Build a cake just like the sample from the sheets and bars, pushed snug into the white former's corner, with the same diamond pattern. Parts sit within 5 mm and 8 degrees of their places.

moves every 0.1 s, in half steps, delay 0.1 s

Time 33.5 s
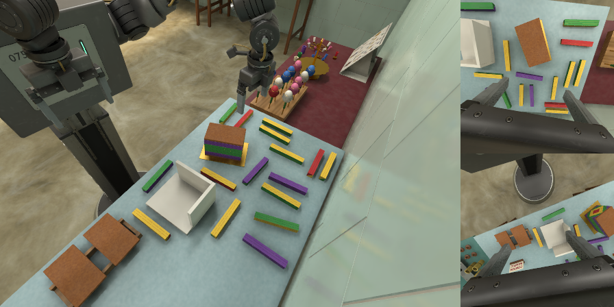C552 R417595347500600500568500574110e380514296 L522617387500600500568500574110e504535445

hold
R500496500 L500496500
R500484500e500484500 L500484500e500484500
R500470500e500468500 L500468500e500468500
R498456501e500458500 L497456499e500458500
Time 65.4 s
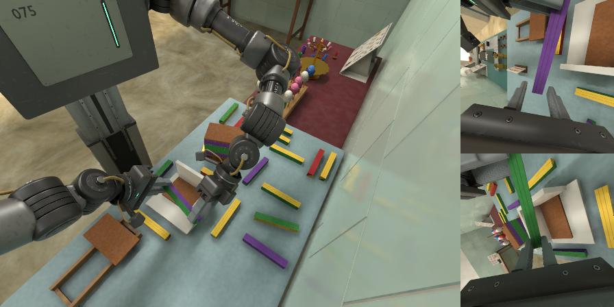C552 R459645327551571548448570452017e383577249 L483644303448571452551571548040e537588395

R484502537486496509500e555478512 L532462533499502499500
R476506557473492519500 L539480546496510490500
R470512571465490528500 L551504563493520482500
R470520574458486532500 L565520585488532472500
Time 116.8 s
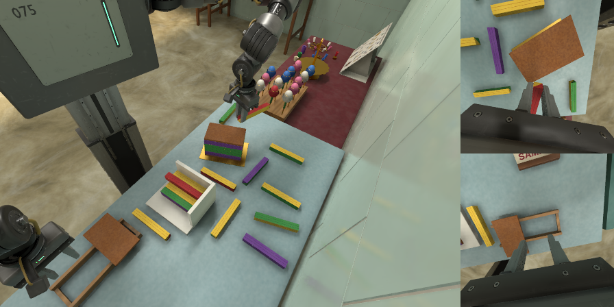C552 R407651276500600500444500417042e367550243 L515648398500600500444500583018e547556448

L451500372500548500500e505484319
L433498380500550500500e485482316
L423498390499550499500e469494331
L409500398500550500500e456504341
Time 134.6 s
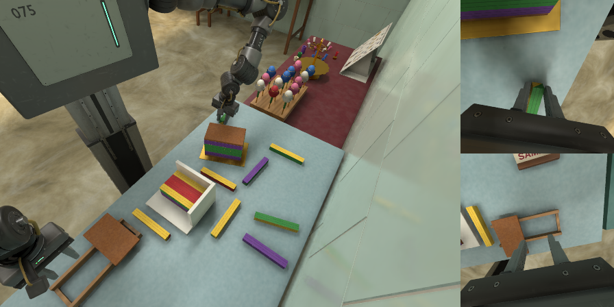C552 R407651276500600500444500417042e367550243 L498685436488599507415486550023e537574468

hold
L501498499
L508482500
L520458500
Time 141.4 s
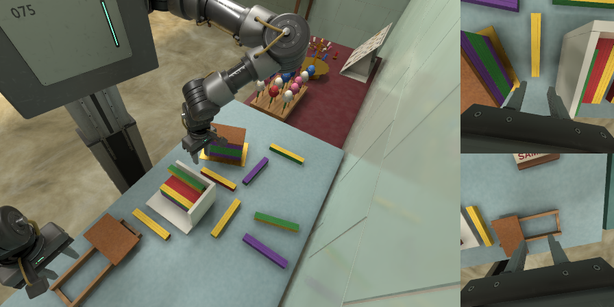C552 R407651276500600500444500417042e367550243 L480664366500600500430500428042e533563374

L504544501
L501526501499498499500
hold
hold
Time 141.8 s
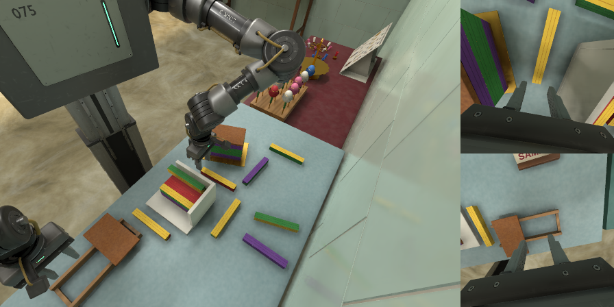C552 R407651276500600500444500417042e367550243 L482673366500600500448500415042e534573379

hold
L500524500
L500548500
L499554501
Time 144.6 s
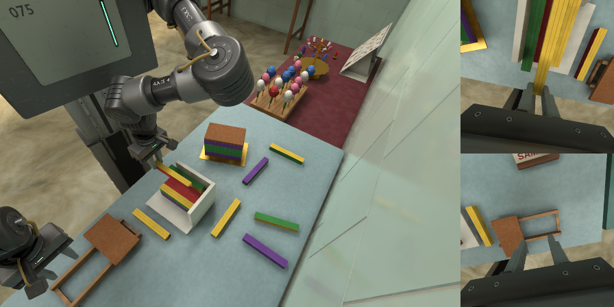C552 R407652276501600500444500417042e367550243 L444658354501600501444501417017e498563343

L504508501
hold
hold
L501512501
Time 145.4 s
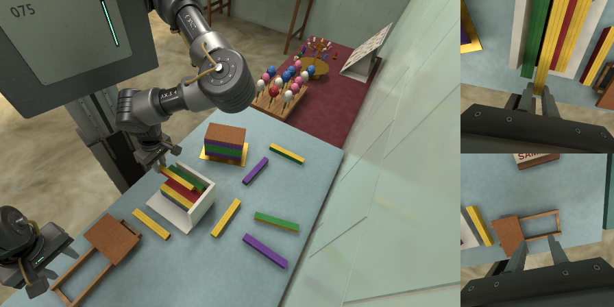C552 R407651276500600500444500417042e367550243 L446666355500600500444500417017e500570345

L506510500
L511504494
L520500488
L524500487
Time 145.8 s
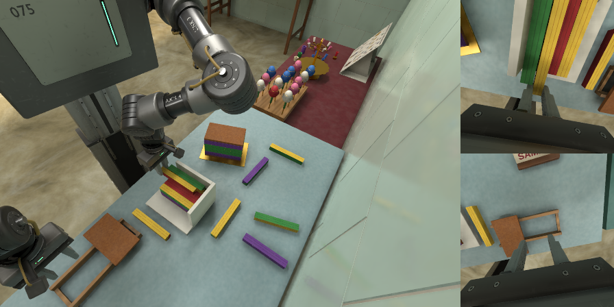C552 R407651276501600500444500417042e367550243 L448668354500600500444500417017e502572347

L524500487
L517500491
L508500494
L499500499
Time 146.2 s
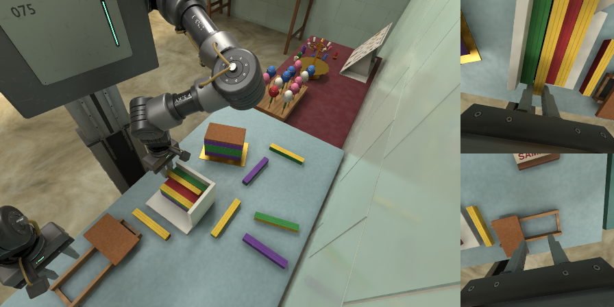C552 R407651276500600500444500417042e367550243 L452668352500600500444500417017e506571349

L496500501500502500513
hold
hold
hold
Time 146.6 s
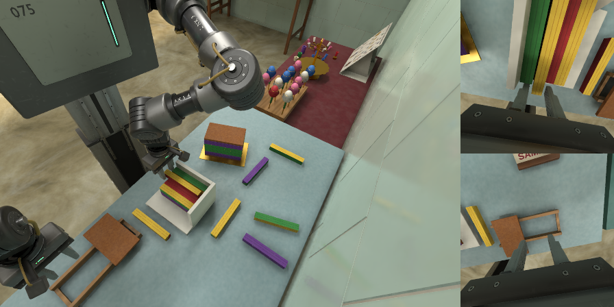C552 R407651276500600500444500417042e367550243 L452668352500600500443500418030e506571349

R500500503 L499498501
R507504515 L496490504
R516508535 L493480504
R528516563 L497466500500502500500
R537522586 L508454491500510500500
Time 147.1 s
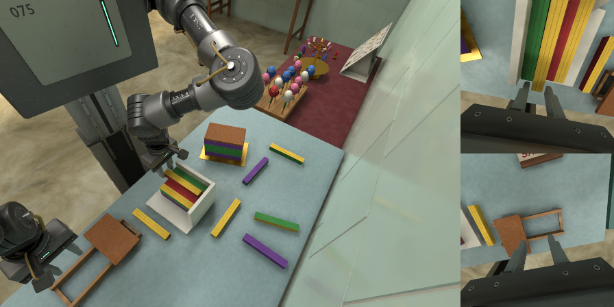C552 R409652279500600500444500417042e371552243 L451666352500600500443500418030e505570348

R544526604 L535448464500528500500e527434507
R549528608 L563450438500550500511e544428523
R549532611 L578460419500568500500e549434533
R546538608 L585470412500578500500
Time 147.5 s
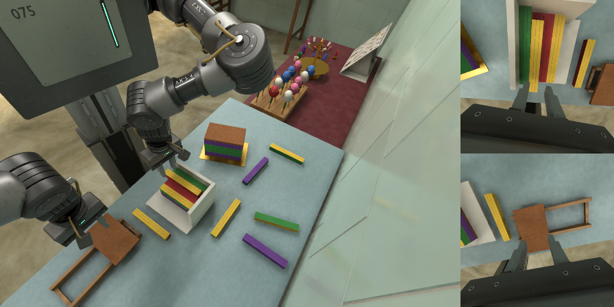C552 R417658299500600500444500417042e396560250 L457656345501600500428500431030e510558349

R540546594 L582480412500584500500
R533550579e575552567 L582482412499590501500
R519548549 L583490411500590500500
R507538521 L583504411500588500500
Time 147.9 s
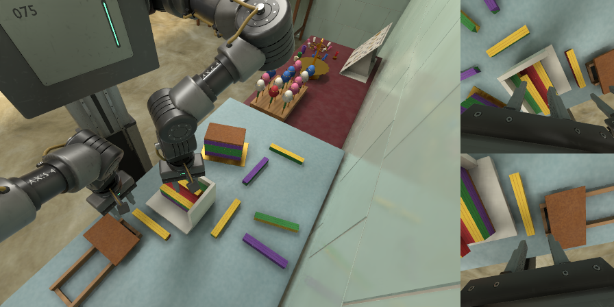C552 R427667320500600500444500417042e418571265 L475651326500600500401500484041e517548355

R501522504 L576530418500582500500e483504483
L567558428499572499500e470526474
L544580451499554499500e474562478
L525590474497536500500e484582488
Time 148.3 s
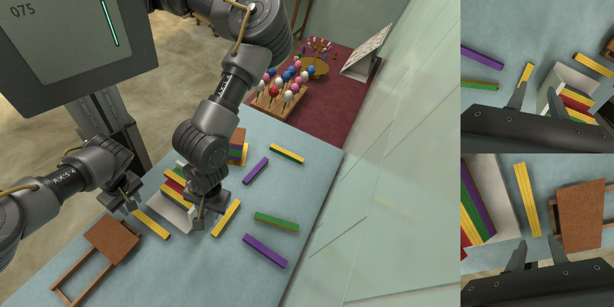C552 R428673322500600500444500417042e420576268 L491656309500600501409500542041e513549352

L510576493497518500500e490570496
L503552500e493550499
L497528503e497530500
hold
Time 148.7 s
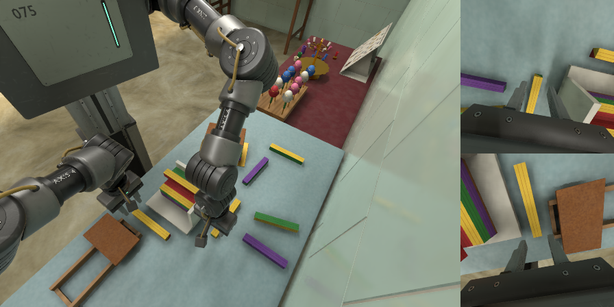C552 R428672322500600500444500417042e420576268 L495671305500600500417500556041e510563350

hold
hold
hold
hold
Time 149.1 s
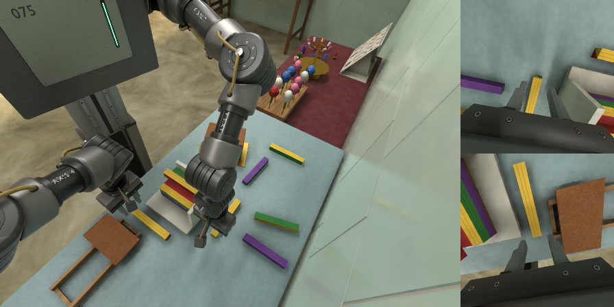C552 R428673322500600500444500417042e420576268 L494673305500600500417500556041e510564350

R501500501
hold
hold
L501500501
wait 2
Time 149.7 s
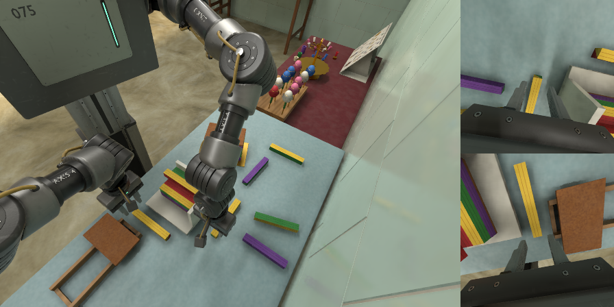C552 R428673322500600500444500417042e420576268 L494673305500600500417500556041e510564351

R500526500
R500550500
R499554499
R499544499500500500500
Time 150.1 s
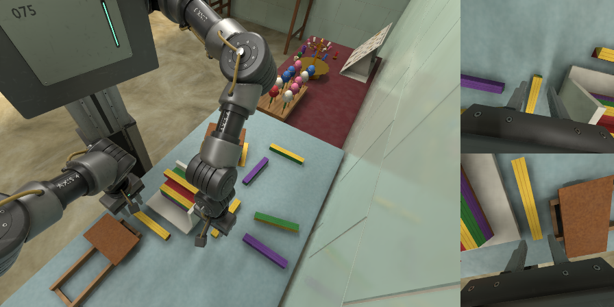C552 R428676323500600500444500417042e418580269 L494673305500600500417500556041e511564351

R500530500
R501518501500500500474
hold
R500502500
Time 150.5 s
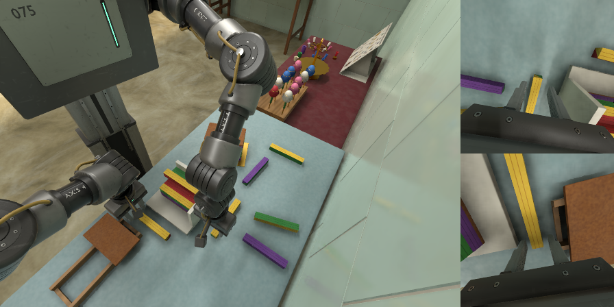C552 R428685322500600500444500417042e416586270 L494673305500600500417500556041e511564351

hold
hold
hold
hold
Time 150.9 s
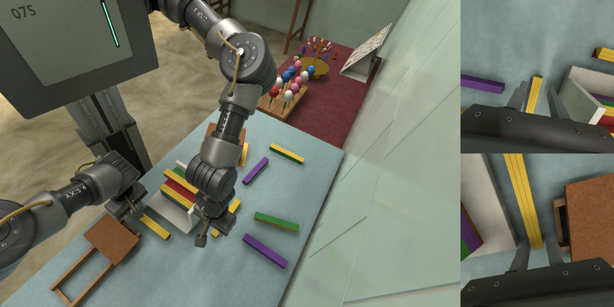C552 R428685322500600500444500417031e416586269 L494673305500600500417500556041e511564351

hold
R500496500
R500482500
R501462504500500500497
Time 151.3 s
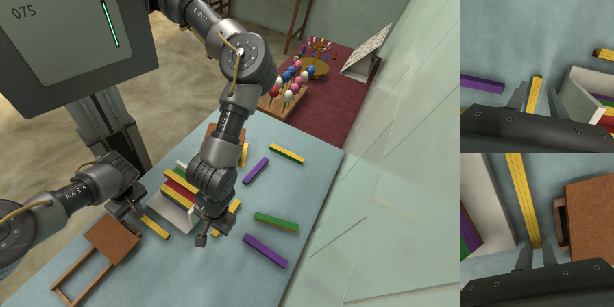C552 R428685322500600500444500417018e416586269 L494673305500600500417500556041e511564351

R509436520e537450511
R519418538e559436529
R534420563e575442555
R543434583e581454575
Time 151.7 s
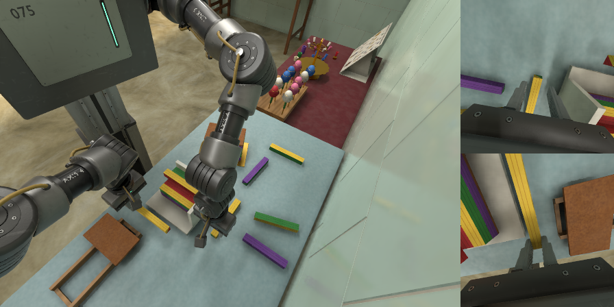C552 R430673326500600500444500417018e423577272 L494673305500600500417500556041e510564351

R545452591e575468586
R543468586e562476582
R534480566e542488566
R522488543e525494541
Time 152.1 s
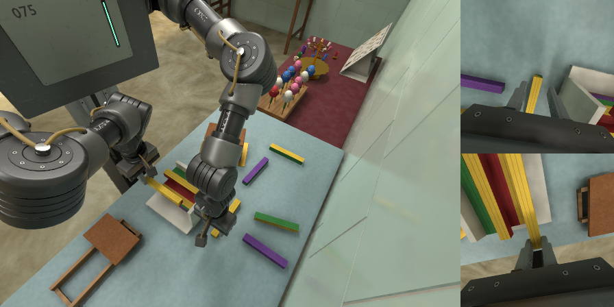C552 R439662344500600500444500417018e439569288 L494673305500600500417500556041e511564351

R510494521
hold
hold
hold
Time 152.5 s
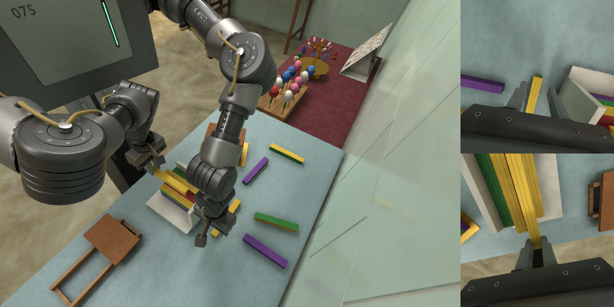C552 R442660350500600500444500417018e442568294 L494673305500600500417500556041e510564351

R500500500
hold
R501508501
R504520501
R506528503
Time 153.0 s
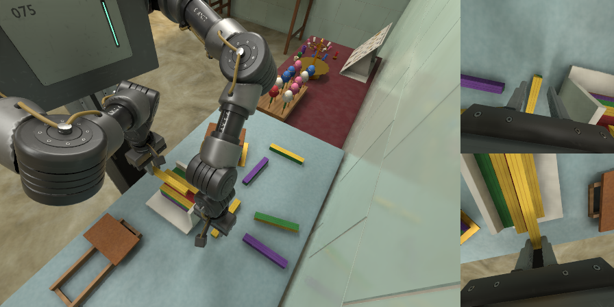C552 R443661350500600500444500417018e442569294 L494673305500600500417500556041e510564351

R506528503
R506524503
R504516501
R508508497
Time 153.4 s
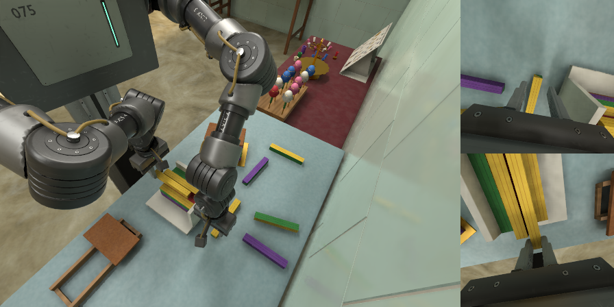C552 R444667350500600500444500417018e441574295 L494673305500600500417500556041e510564351

R515502493
R520500488 L500512500
R522498485 L499536501
R520500488 L499552501e490550504
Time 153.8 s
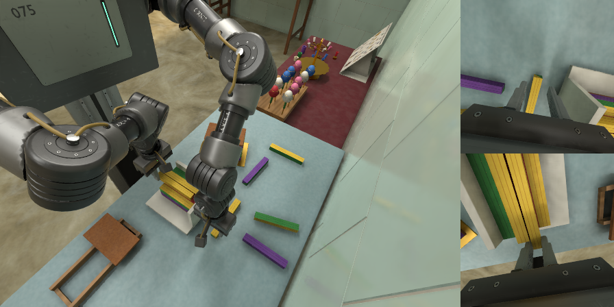C552 R447668349500600500444500417018e441574294 L494673305500600500417500556041e510564351

R513500493 L500550500e489554503
L501538501e490540502
R499498501 L499524501
R496500501500500500513 L499514501500500500474
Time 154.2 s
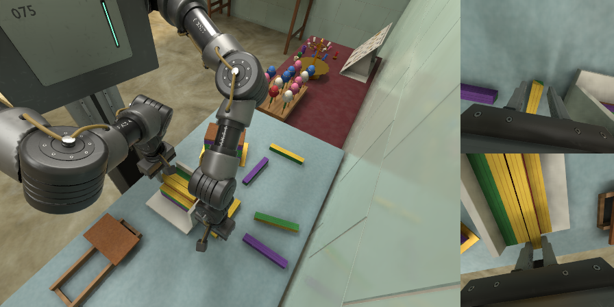C552 R449668347500600500444500417018e441573293 L494683305500600500417500556041e508574351

hold
hold
hold
hold
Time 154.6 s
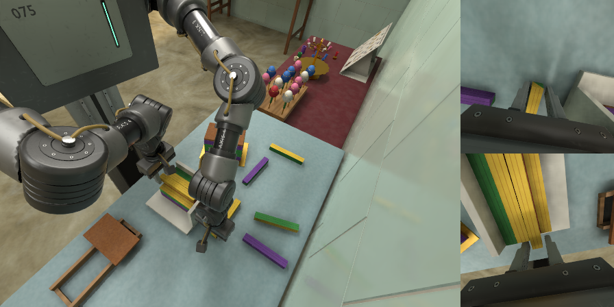C552 R449668347500600500444500417031e441573293 L494685306500600500417500556025e507576351

hold
R497494503 L500488500
R492486506 L500468500
R492470503501502496500 L501436499500498500500
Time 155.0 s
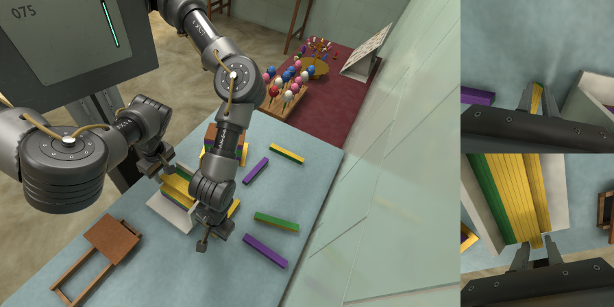C552 R449667347500600500444500417031e441573293 L494684306500600500417500556018e508575351

R494450494504504493500 L499404499499496501500
R498436476517506486511 L497380494494480509500
R505426452533512471500 L496370490486456520500
R510426435543516461500 L495374479481438531500
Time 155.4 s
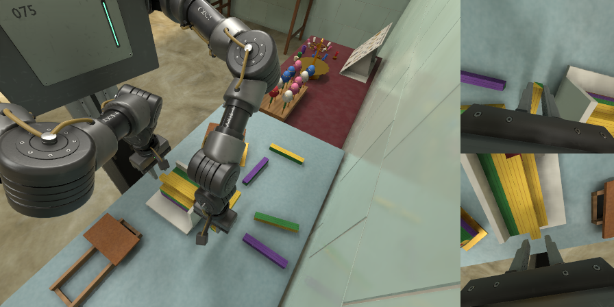C552 R447660347504600503443504418031e438567286 L494669305499600498416500554018e515562354

R513434429549516458500 L494384469482432539500
R513442429549516461500 L496412452485432544500
R513442426547516462500e269546402 L502450426488432547500
R513448432539512468500e311526443 L493488427492434551500
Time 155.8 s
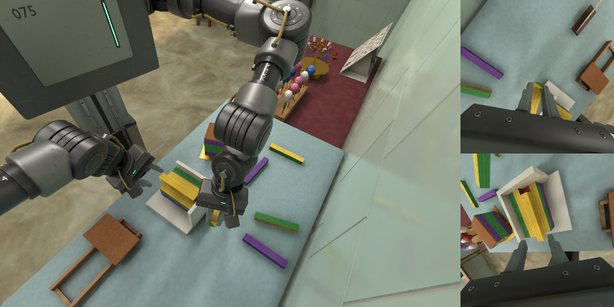C552 R450644332535587534441549435042e400571253 L493642298478595479403479508018e529555368

R512460439528508477500e364516471 L478514451497434555500
R508474460515504487500e422508489 L463524498498440557500
R505490486e466504495 L454522553500446555500
Re490500499 L459510577501458545500
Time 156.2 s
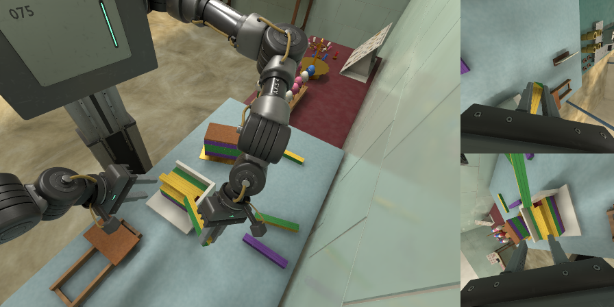C552 R451635319551572548448570451042e370574246 L488643288457582461424445467018e532570375

R501500504 L469506570501474531500
R499500501501500499500 L478502540500488517500
L487502513
L494502500
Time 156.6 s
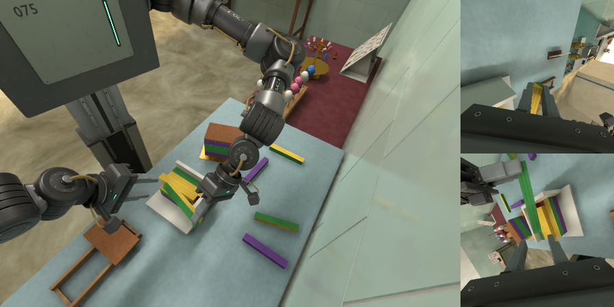C552 R452634320551571548449571451042e369574246 L482644302449571451448429452018e538582392

hold
hold
hold
hold
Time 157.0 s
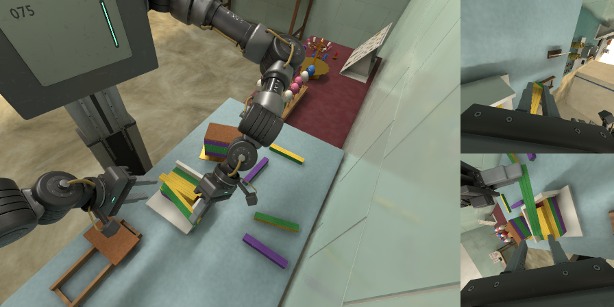C552 R452635319552570549449571452042e369575246 L482645302448571452448429452018e538582393

R499500501 L499500501
R499500501
hold
hold
